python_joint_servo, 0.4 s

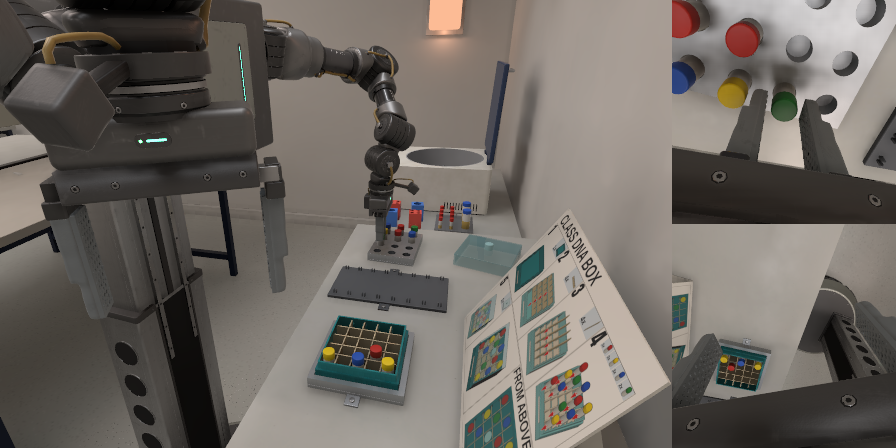R joints 145 59 -134 131 -77 23 -148, 380 -399 1241, 0 0 -100, -84 -55 0, 110. L joints 77 66 -123 121 -52 -27 -37, 311 412 915, 0 0 -100, 8 -100 0, 28. Torso joints 906. Base. Camera 567 -594 1391, -33 86 -39, 94 35 -3
right.servo_j([2.527, 1.025, -2.332, 2.294, -1.348, 0.396, -2.589])
right.gripper.move(0.110)
left.servo_j([1.346, 1.146, -2.148, 2.120, -0.909, -0.465, -0.646])
left.gripper.move(0.028)
torso.move(0.906)
base.move(0.000, 0.000, 0.000)

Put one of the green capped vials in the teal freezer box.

left.servo_j([1.346, 1.143, -2.148, 2.117, -0.909, -0.463, -0.653])
left.gripper.move(0.013)
